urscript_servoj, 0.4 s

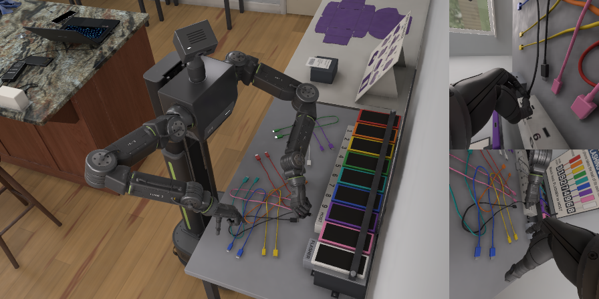R joints 24 107 -41 131 90 -27 -28, 405 -342 138, 28 -19 -94, 58 82 0, 61, tips 13 -11 103, 13 89 104, 5 37 62, -9 34 56, -18 33 50. L joints 73 14 -97 88 31 -38 0, 570 -106 44, 67 4 -74, -5 100 0, 3, tips 14 -27 90, 15 -48 92, 5 -38 51, -9 -36 47, -19 -36 42. Torso joints 741. Base. Camera 984 -962 1370, -47 52 -71, 81 57 -11
servoj([0.4247, 1.8677, -0.7119, 2.2926, 1.5645, -0.4656, -0.4922]) # right
rq_move(62) # right
set_thumb([0.013, -0.011, 0.103]) # right
set_index([0.013, 0.089, 0.104]) # right
set_middle([0.005, 0.037, 0.062]) # right
set_ring([-0.009, 0.034, 0.056]) # right
set_little([-0.018, 0.033, 0.050]) # right
servoj([1.2740, 0.2421, -1.6873, 1.5322, 0.5338, -0.6614, -0.0055]) # left
rq_move(245) # left
set_thumb([0.014, -0.027, 0.090]) # left
set_index([0.015, -0.048, 0.092]) # left
set_middle([0.005, -0.038, 0.051]) # left
set_ring([-0.009, -0.036, 0.047]) # left
set_little([-0.019, -0.036, 0.042]) # left
set_torso([0.741])
set_base([0.000, 0.000, 0.0000])

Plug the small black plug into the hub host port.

servoj([0.4241, 1.8666, -0.7117, 2.2921, 1.5636, -0.4659, -0.4921]) # right
set_thumb([0.013, -0.010, 0.103]) # right
set_index([0.014, 0.089, 0.104]) # right
set_little([-0.018, 0.033, 0.051]) # right
servoj([1.2650, 0.2339, -1.6995, 1.5006, 0.5253, -0.6351, -0.0025]) # left
rq_move(255) # left
set_thumb([0.016, -0.040, 0.084]) # left
set_index([0.019, -0.035, 0.083]) # left
set_middle([0.005, -0.038, 0.053]) # left
set_ring([-0.009, -0.036, 0.046]) # left
set_little([-0.018, -0.036, 0.042]) # left
